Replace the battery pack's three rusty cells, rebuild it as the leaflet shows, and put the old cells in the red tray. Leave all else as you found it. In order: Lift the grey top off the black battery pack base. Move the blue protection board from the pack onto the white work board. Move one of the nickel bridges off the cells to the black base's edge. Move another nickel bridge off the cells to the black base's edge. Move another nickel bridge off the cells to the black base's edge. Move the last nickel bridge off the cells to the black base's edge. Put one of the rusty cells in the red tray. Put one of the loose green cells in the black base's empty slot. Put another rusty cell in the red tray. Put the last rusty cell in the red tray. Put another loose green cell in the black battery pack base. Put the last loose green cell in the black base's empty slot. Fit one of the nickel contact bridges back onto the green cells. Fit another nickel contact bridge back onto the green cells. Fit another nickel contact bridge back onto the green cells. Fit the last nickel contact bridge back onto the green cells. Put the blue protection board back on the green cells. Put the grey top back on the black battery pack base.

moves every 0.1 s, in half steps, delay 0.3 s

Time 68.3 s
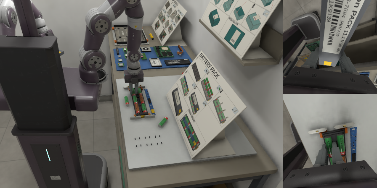C537 R495688500501600500599499515017e487561497 L367675584531594486542500591059e351577539

hold
R499504498
hold
hold
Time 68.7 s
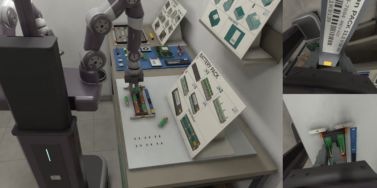C537 R495688500501600500599499515017e487561497 L367675584531594486542500591059e351577539

hold
R499504498498500501510
R499504498500500500507
hold
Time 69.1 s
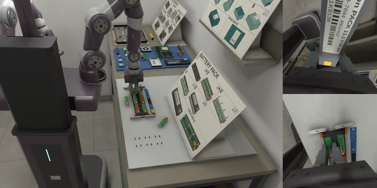C537 R495688500501600500599499515017e487561497 L367675584531594486542500591059e351577539

hold
hold
hold
hold
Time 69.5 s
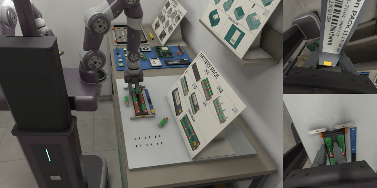C537 R495688500502600500599498515024e486561497 L367675584531594486542500591059e351577539

R499502498
R500494500
R499480503501500502500
R506470490e478478480
R517468468e470480461
R531474447498500501500
R539484438
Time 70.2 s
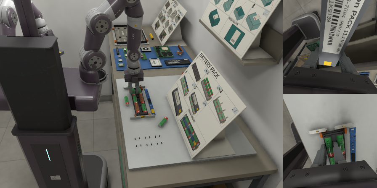C537 R495685501501600500599499515024e484558496 L367675584531594486542500591059e351577539

R540500440
R534514450
R522526465
R510532481
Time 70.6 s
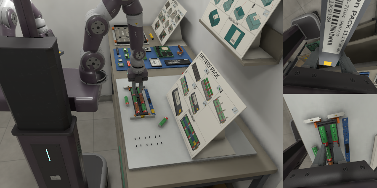C537 R502681490500600500599500515024e484557487 L367675584531594486542500591059e351577539

R502528492
R499514498500500500500
hold
hold
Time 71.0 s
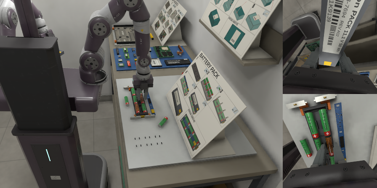C537 R506687484500600500599500515024e492562484 L367675584531594486542500591059e351577539

hold
R499500498500500500488
hold
hold
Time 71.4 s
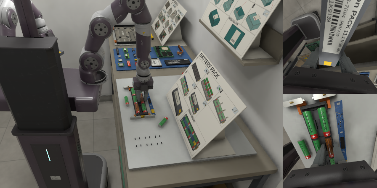C537 R506688484500600500599500515024e492562484 L367675584531594486542500591059e351577539

hold
R499488498
R500464500
R507450505496500493500e437468509 Le500498500
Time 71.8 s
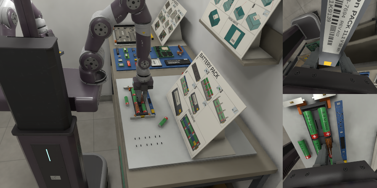C537 R506688484499600500599501515017e492562484 L367675584531594486542500591059e351577539

R521454518487500484500
R540464537479500477500
R562468557477500474500
R575472569481500476500
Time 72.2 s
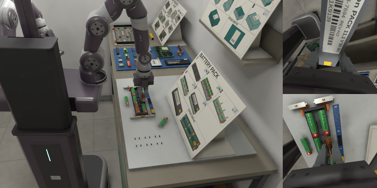C537 R508680486505600495599496515017e481557486 L367675584531594486542500591059e351577539

R580476573482500480500
R583480574487500484500
R585484575489500488500
R590486570493500490500
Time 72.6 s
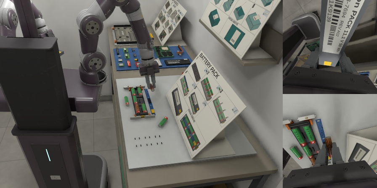C537 R523674499521596479597482517017e477560496 L367675584531594486542500591059e351577539

R595492563495500491500
R601496553
R606500541504500498500
R610504532510498502500
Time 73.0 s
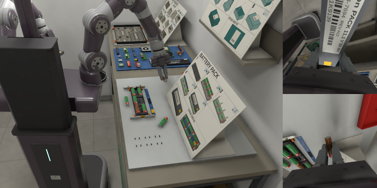C537 R541671514528592473596477519017e486566506 L367675584531594486542500591059e351577539

R612508526514498501500
R611514520520498503500
R606518516528498506500
R591522513533496507500
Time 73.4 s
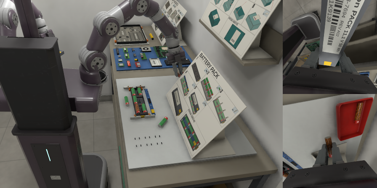C537 R564672523526594477596477518017e499576510 L367675584531594486542500591059e351577539

R566524510533496507500
R539520504528496506500
R518508500
hold
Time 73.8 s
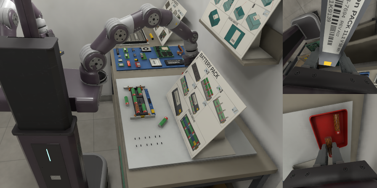C537 R582677526521598496597480515017e512589507 L367675584531594486542500591059e351577539

hold
hold
hold
R498498496
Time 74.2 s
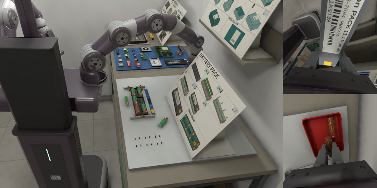C537 R584679527520598503597480515017e514591505 L367675584531594486542500591059e351577539

R497498495
hold
hold
hold
R496510502
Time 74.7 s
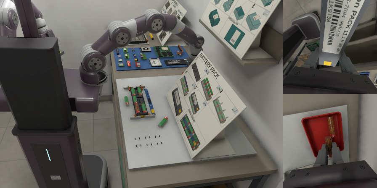C537 R584679526520598503597480515017e514591505 L367675584531594486542500591059e351577539

R496524502
R497534504
R497532504
R498524501
R497516499
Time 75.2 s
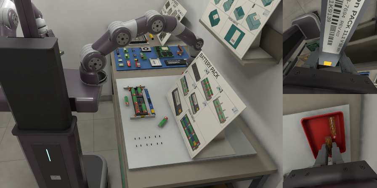C537 R584683527519598503597481515017e515593506 L367675584531594486542500591059e351577539

hold
R497500499
hold
hold
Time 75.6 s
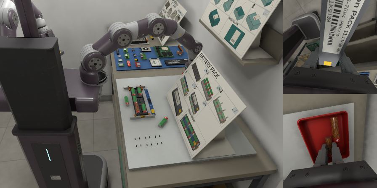C537 R584687527520598503597480515017e516596506 L367675584531594486542500591059e351577539

R498500496500500500510
R498500496500500500507
hold
hold
R497488499
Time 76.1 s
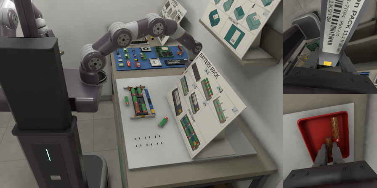C537 R584688527520598502597480515027e516596506 L367675584531594486542500591059e351577539

R497476499
R497464499
R499458498
R485458501507500505500
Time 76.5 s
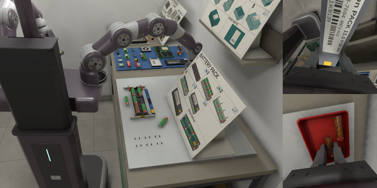C537 R584687527520598503597480515024e515594506 L367675584531594486542500591059e351577539

R461462503516498514500
R431470503520498521500
R403474502516498526500
R387478497509498525500
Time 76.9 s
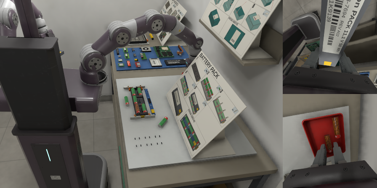C537 R582679528518598506597482515024e513589504 L367675584531594486542500591059e351577539

R383482490502498521500
R383486481495498521500
R385490471489498522500
R391494456486498521500
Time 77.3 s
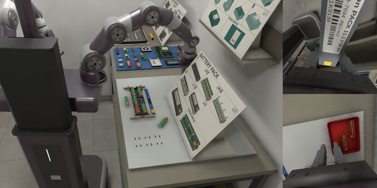C537 R563674528502599515599495515024e505577501 L367675584531594486542500591059e351577539

R396496442483498518500
R404500427479498516500
R415502416478498514500
R426504408481498510500
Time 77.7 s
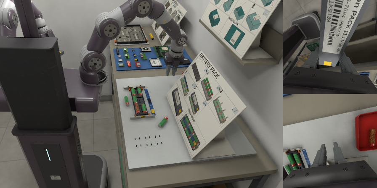C537 R540673521489599508598509516024e496569499 L367675584531594486542500591059e351577539

R432506403481500508500
R437508400484500504500
R440508401487498500500
R443510401489498497500
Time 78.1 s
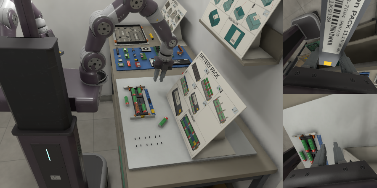C537 R524674504482598495597519515024e490564494 L367675584531594486542500591059e351577539

R442514404493498495500
R441518407500500491500
R444522412506500486500
R450526427513500482500
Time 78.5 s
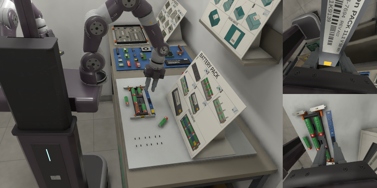C537 R512676484483598487597519514024e484561486 L367675584531594486542500591059e351577539

R462530450520500478500
R479532468515500481500
R491534482506500490500
R497528495
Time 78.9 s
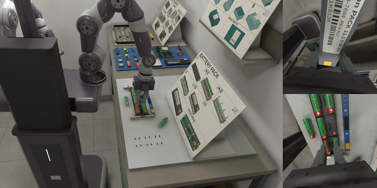C537 R501681468493600495599507515024e479560475 L367675584531594486542500591059e351577539

R499514498
hold
hold
hold
